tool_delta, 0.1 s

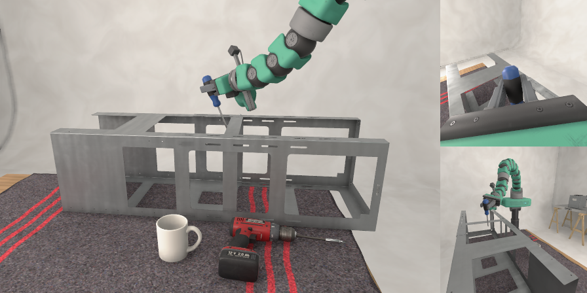R -38 138 1057, -69 25 68, 65 -20 73, 29. Camera 1257, 0 30 95, 100 0 0

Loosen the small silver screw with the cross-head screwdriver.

R500499500503488493495
